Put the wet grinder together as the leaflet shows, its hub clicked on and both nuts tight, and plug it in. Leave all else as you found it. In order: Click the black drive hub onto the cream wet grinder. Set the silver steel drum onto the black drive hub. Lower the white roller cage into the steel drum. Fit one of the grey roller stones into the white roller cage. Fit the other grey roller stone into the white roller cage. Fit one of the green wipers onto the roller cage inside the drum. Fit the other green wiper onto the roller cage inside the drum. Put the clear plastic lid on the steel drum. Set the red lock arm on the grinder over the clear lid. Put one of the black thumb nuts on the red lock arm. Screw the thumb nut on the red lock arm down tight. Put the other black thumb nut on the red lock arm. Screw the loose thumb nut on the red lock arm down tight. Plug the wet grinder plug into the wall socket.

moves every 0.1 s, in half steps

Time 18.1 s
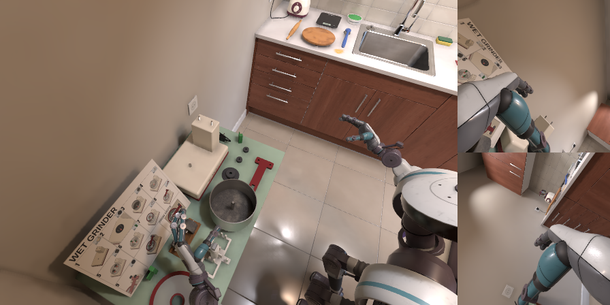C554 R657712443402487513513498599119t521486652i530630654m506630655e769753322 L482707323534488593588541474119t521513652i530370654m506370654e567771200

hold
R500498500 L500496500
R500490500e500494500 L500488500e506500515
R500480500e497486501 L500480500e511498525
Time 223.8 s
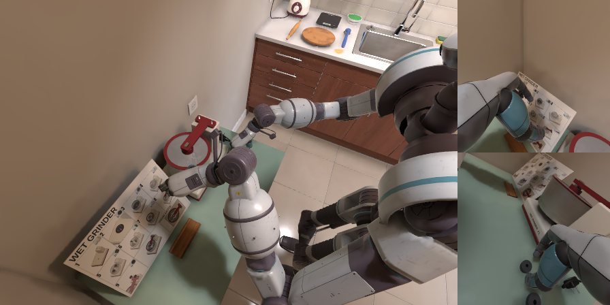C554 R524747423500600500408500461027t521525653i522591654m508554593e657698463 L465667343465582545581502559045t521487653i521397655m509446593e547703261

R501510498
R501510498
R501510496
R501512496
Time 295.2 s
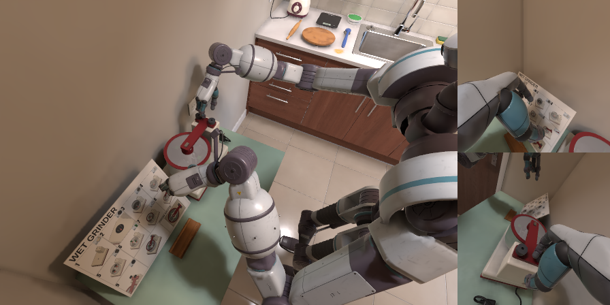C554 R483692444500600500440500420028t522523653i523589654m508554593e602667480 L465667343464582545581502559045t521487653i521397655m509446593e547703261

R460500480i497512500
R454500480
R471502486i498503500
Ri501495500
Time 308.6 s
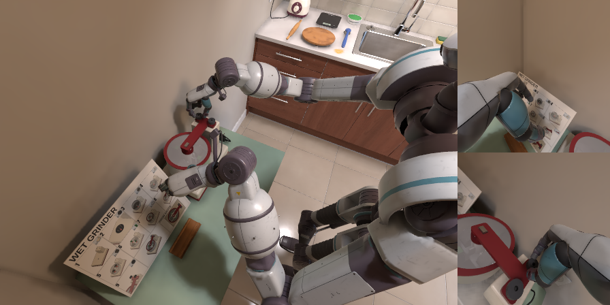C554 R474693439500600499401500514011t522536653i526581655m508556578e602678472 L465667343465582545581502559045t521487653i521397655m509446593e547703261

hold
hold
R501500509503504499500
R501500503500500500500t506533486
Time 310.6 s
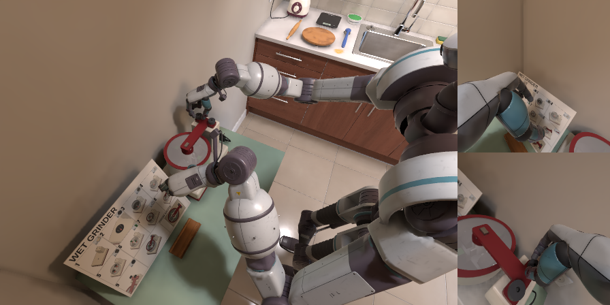C554 R474693439499600499401499513010t527537653i524581655m508556578e602679471 L465667343465582545581502559045t521487653i521397655m509446593e547703261

Rt501500500
Rt501500500i500501500
hold
Rt500495500i499504500m500500501
Rt497489500i498509500m500499506
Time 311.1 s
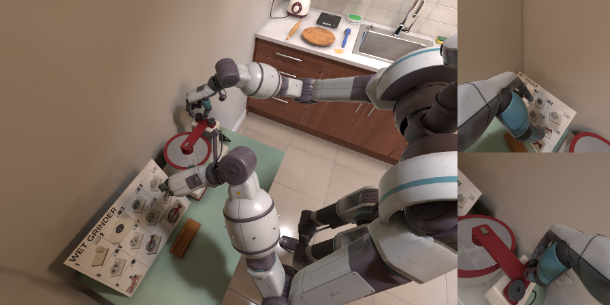C554 R474693439499600499401499513016t527534653i523585655m508556579e602679471 L465667343465582545581502559045t521487653i521397655m509446593e547703261

Rt495490500i498509500m500500507
Rt495494500i499504500m500500507
Rt497499500i500499500m500500507
Rm500499506
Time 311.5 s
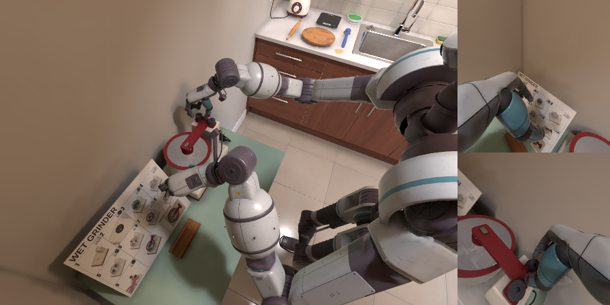C554 R474693439499600499401499513026t522526653i522590655m508555588e602679471 L465667343465582545581502559045t521487653i521397655m509446593e547703261

Rt499501500m500500503
Rm500500502
Rm500500502
hold
Rm500500502
R501500504503498499500i500499500m500500501
R501500515505490498500t500505499i500494499m500500499
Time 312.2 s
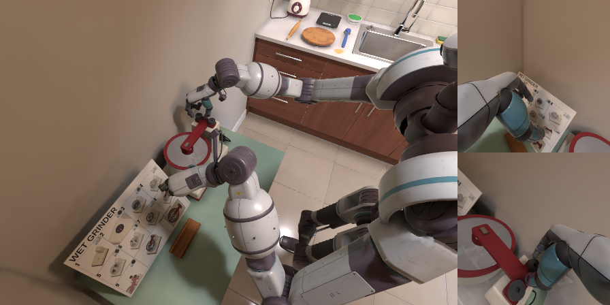C554 R474693439499600499401500513025t521527653i522589655m509555593e602679472 L465667343465582545581502559045t521487653i521397655m509446593e547703261

R502500518505482498500t500501500i500498500m500500501
R503500510503480499500t500503500i500497500m500499500
R501500503500486500500t500508499i501492499m500500497
Rt500500501i500501500m500500501
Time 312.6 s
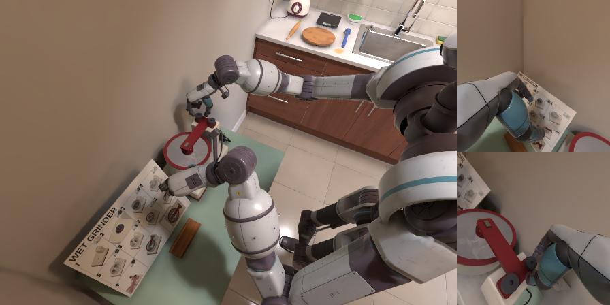C554 R475693441500600502400500501018t522531653i523585655m509554592e603677474 L465667343465582545581502559045t521487653i521397655m509446593e547703261

R500500500498498499500m500500501
Rt500495501m500500502
hold
Rt500505499i500497500
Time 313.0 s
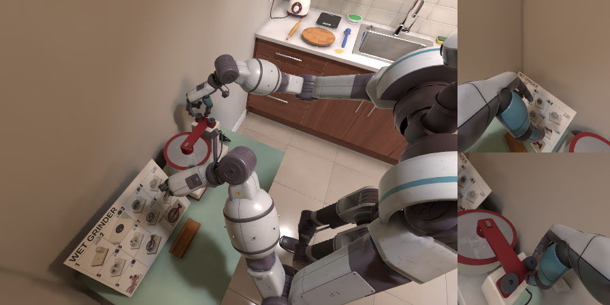C554 R475693441501600501400501500021t521529653i523587655m509554593e603676474 L465667343465582545581502559045t521487653i521397655m509446593e547703261

Rt500507500i500496500
Rt500506500i500496500
Rt500504500i501495500
Rt500504500i500501500
Rt500504500i500501500
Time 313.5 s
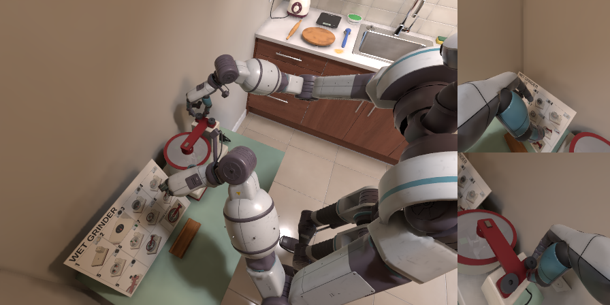C554 R474693441501600501400501500012t522536653i523585655m509554593e603676474 L465667343465582545581502559045t521487653i521397655m509446593e547703261

Rt500500499i500498500
Rt501510497i502487497m500500498
Rt501516495i502480495m500499496
hold
Rt501519494i503480494m500500496
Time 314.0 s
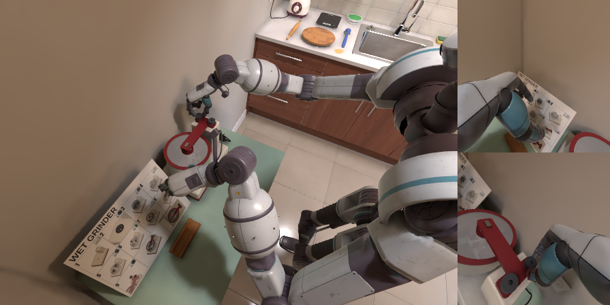C554 R474693441501600501400501500009t522538653i523582655m509553589e603676474 L465667343465582545581502559045t521487653i521397655m509446593e547703261

Rt502522493i504477493m500500496
Rt503526491i505474491m500500496
Rt503529489i505470489m500500496
Rt504532487i506467487m500500496
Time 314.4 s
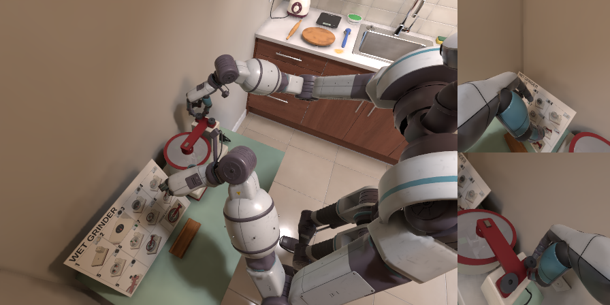C554 R475693442500600501400500500008t522539652i523582654m509554584e603676474 L465667343465582545581502559045t521487653i521397655m509446593e547703261

Rt504533487i506465486m500500496
Rm500500496
R500500494500498500500m500501497
hold
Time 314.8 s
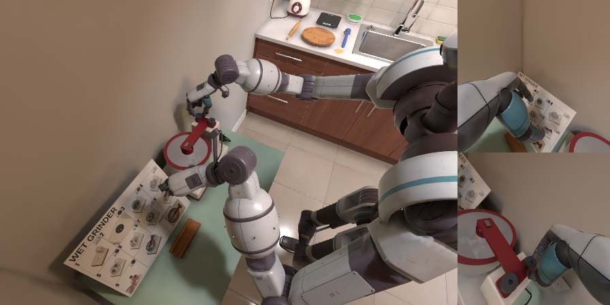C554 R474693442500600502400500500008t522539652i523581654m509554580e603677474 L465667343465582545581502559045t521487653i521397655m509446593e547703261

R499498497500506500500
R499498497500520500500m500501499
R499500497500532500500
R499500497500536500500
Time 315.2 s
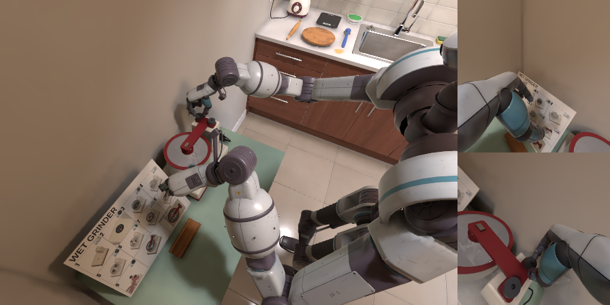C554 R474693441501600501401500516008t519539652i523580654m509555579e602678472 L465667343464582545581502559045t521487653i521397655m509446593e547703261

R498498499500536500500
R500498500502536501500
R500498500502536501500t511534487i506468487
R500498500500538500500
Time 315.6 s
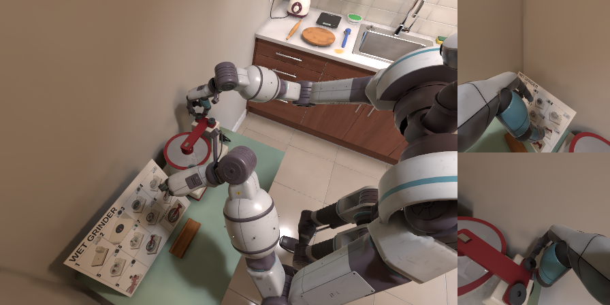C554 R475693442500600501408500538007t516539652i530579655m509556579e599681468 L465667343465582545581502559045t521487653i521397655m509446593e547703261

R499498497500538500500
R498498489501534498500t507531487i485474488
R498498489503534499500
R496496492502534501500t513528489i487474488
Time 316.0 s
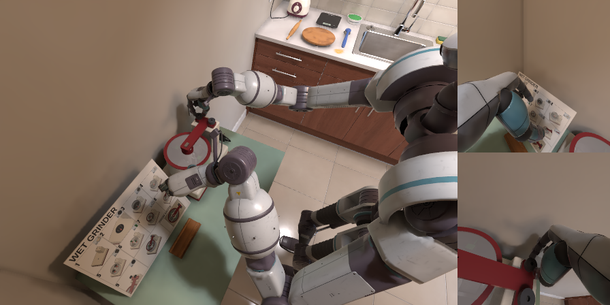C554 R474693441501600501423500564001t508545649i528577654m509556579e595684463 L465667343464582545581502559045t521487653i521397655m509446593e547703261

R500496500500536500500t516527490i499469487e472500478
R499496497501536498500
R498496493501536498500t516529489i506469487
R496496488501536498500
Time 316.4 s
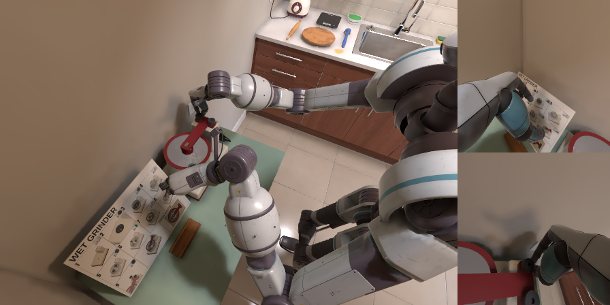C554 R475693443501600500442501582000t510550648i525571652m509555578e590684458 L465667344464582545581503559045t521487653i521397655m509446593e547703261

R496496486501526498500
R496496488502512501500
R496496488
R496498486501500498500t512516494i505472488
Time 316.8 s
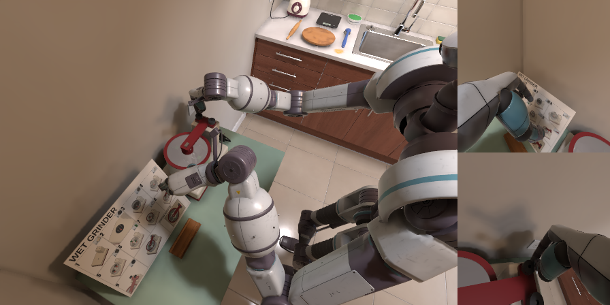C554 R474693443501600501450500587000t515564643i525569652m509556578e587685455 L465667344465582545581502559045t521487653i521397655m509446593e547703261

R499496483
Ri505473487
R499496489500500500500t510512495i505471486
R499492497501506498500t510513495
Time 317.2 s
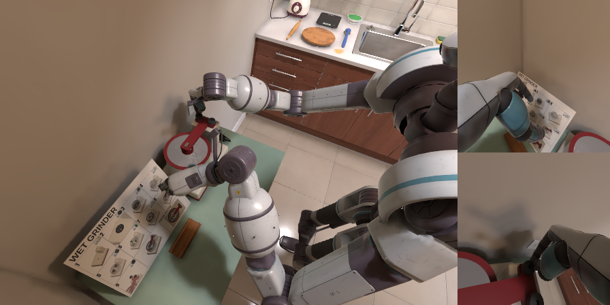C554 R474693443502600501451500587000t514564645i525568653m509556579e586685455 L465667343465582545581502559045t521487653i521397655m509446593e547703261

R500484500501508498500
R501474498t511515494i506471486
R501468496t508485508i499507502m500498514
R503470497t508488508
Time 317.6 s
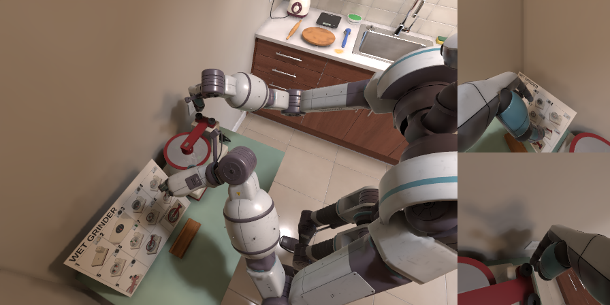C554 R474689443502600501454500589000t513561647i525565653m509555581e584683454 L465667343464582545581502559045t521487653i521397655m509446593e547703261

R502478501
Rt506497502i500497500
Rt503516493i503480493m500500498
Rt501501500i500500501m500500501
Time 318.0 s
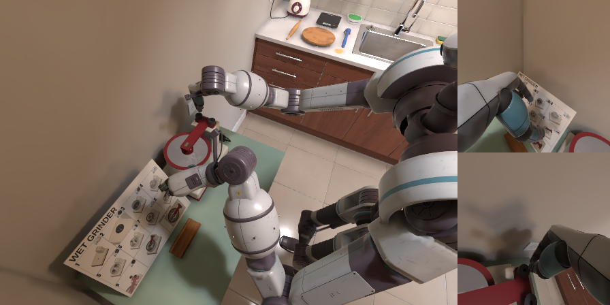C554 R474686443502600501454500589000t521553652i525568654m509554591e583682454 L465667343465582545581502559045t521487653i521397655m509446593e547703261

Rt500499501i500500501
R500500500500498500500t500490501i499505501
R500500500499494502500t500489500i499505500
R500500500499492502500t500487500i499509500
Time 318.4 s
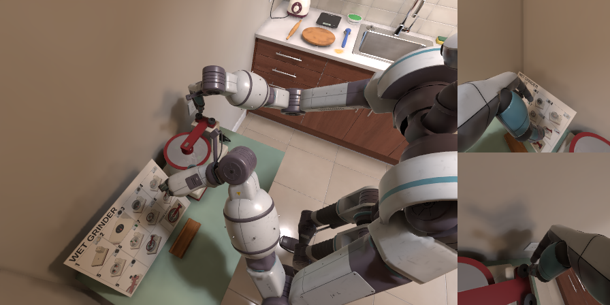C554 R474686443502600501452500587000t521544653i524573655m509554593e583682455 L465667343465582545581502559045t521487653i521397655m509446593e547703261

Rt500488500i499510500
Rt500488500i499511500 L500500500
Rt500488500i498511500
Ri499508500
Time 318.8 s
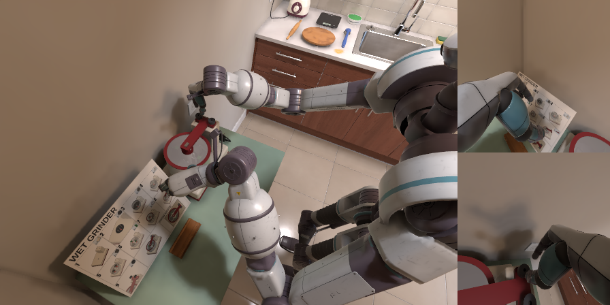C554 R474686443501600501450500587017t521531653i523585655m509554593e584682455 L465667343465582545581502559045t521487653i521397655m509446593e547703261

hold
R501502498499502502500
R501506492499506502500
R501514485499508502500
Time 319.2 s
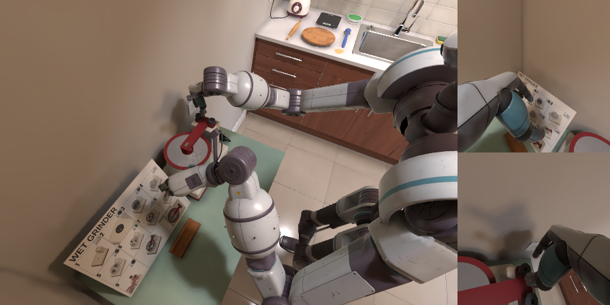C554 R475687443501600501452500588024t521527653i522589655m509554593e584683455 L465667343465582545581502559045t521487653i521397655m509446593e547703261

R499522489
R499528496
R500526500
R500520500
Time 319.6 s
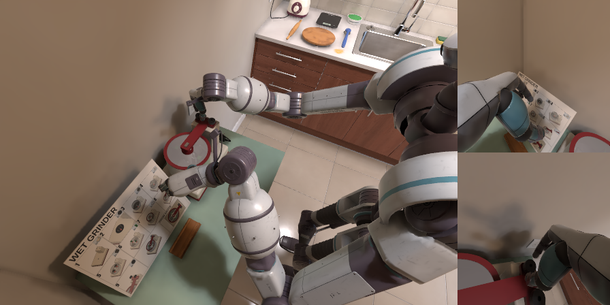C554 R474692441500600501454500589024t521527653i522589655m509554593e585685453 L465667343465582545581502559045t521487653i521397655m509446593e547703261

hold
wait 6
R501500498
hold
hold
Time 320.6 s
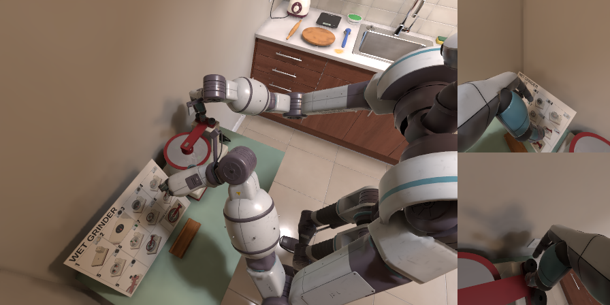C554 R474693441500600501454500589024t521527653i522589655m509554593e586686452 L465667343465582545581502559045t521487653i521397655m509446593e547703261

hold
R498500495498460499500t500502500i500498500
R495500490498418499500e555486561
R499500496500400500500e566478578
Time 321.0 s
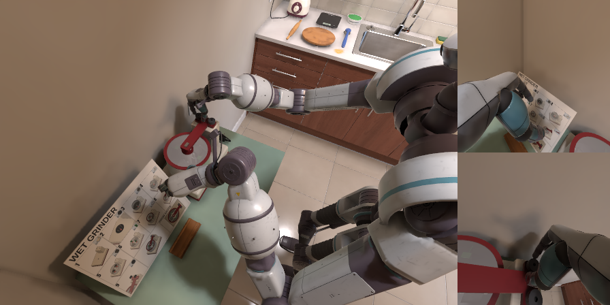C554 R474693439501600501431500572022t521528653i522588655m509554593e591685458 L464667343465582546581502559045t521487653i521397655m509446593e547703261

R502498501497400501500
R501502503496400501500
R497498501496398501500
R497500501496400501500
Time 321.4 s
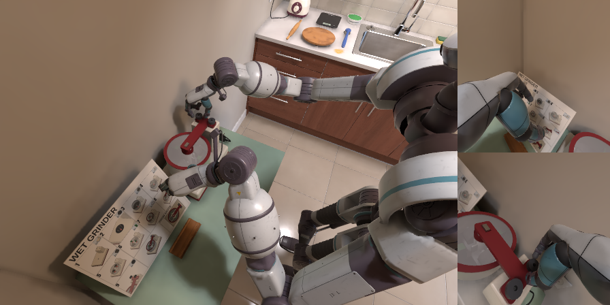C554 R474693439501600502400501498021t521529653i522587655m509554593e601678472 L465667343464582545581502559045t521487653i521397655m509446593e547703261

R499500502496404501500
R501498503496404501500
R501498503496404499500
R499500502496402499500
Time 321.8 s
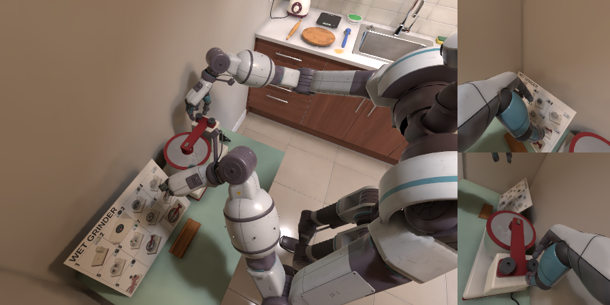C554 R474693439500600502419501441021t521529653i522587655m509554593e599670477 L465667343464582545581502559045t521487653i521397655m509446593e547703261

R497500501496402499500
R496498499496426499500
R498496499499458497500
R500500500499482497500
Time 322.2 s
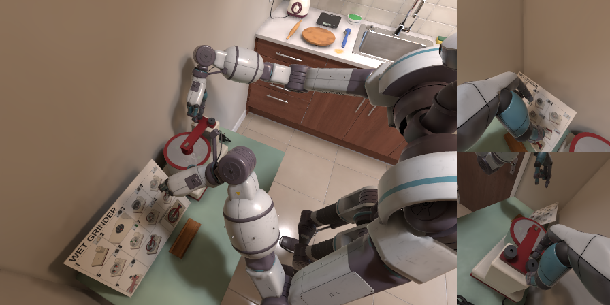C554 R473693439499600500460500409021t521529653i522587655m509554593e588664475 L464667343465582545581502559045t521487653i521397655m509446593e547703261

hold
R502500501
hold
Ri500498500
R501500503t500504500i500494500
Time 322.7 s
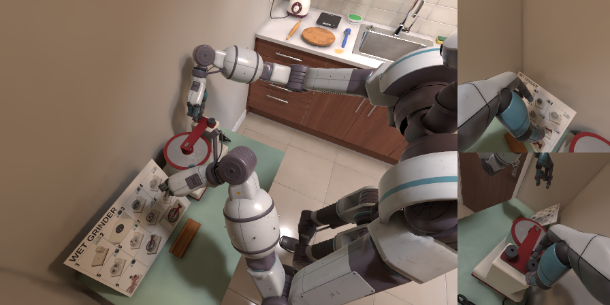C554 R474693439500600500462500408021t521529653i522587655m509554593e587664474 L465667343464582545581502559045t521487653i521397655m509446593e547703261

R504500506
R504500506t500504500i501494500
Rt500504500i500498500
Rt500504500
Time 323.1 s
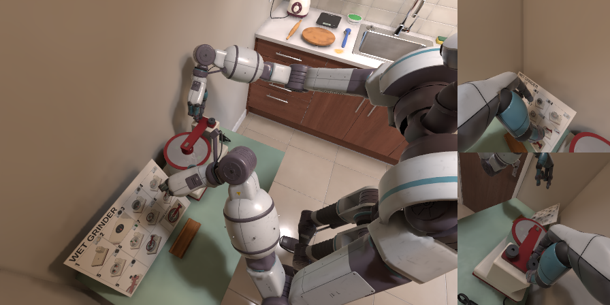C554 R474693440500600500462500408015t521533653i523583656m509554593e588664475 L465667343464582545581502559045t521487653i521397655m509446593e547703261

Rt500504500
Rt501509498i502486497m500500498
Rt502522493i504473491m500500496
Rt504534487i507461484
Rt504534487i507462484m500500496
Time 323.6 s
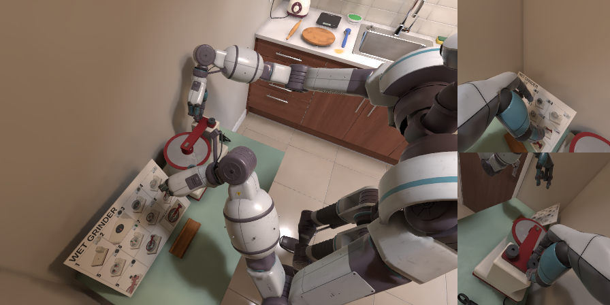C554 R474693440500600500462500408011t522536653i523581655m509554590e588664475 L465667343465582545581502559045t521487653i521397655m509446593e547703261

Rt504534487i507462484m500500496
R499500502500512500500t503534487m500500496
R500500500502528501500m500500496
R500500500502536501500
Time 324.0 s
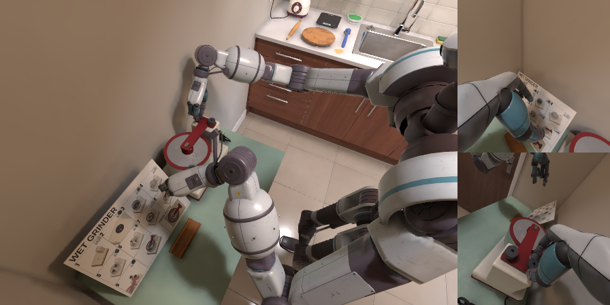C554 R474693440500600500453500412010t521536653i524581655m509554585e590665475 L465667343465582545581502559045t521487653i521397655m509446593e547703261

R499500502500538500500t505534487m500500496
R497500503499538502500
R497500503499538502500t509534487m500500496
R499500504501538503500
